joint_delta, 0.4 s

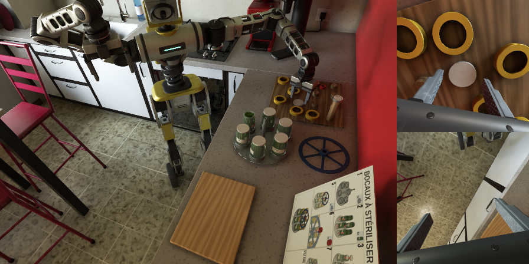R joints 157 50 -119 103 -45 106 -131, 330 -240 1298, 0 0 -100, 0 100 0, 110. L joints 81 93 -99 91 90 -73 -66, 327 552 931, 0 0 -100, -90 -44 0, 67. Torso joints 474. Base. Camera 1106 -112 1725, -68 12 -73, 27 96 -10

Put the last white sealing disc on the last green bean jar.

L480488485489503536500500 B500500500
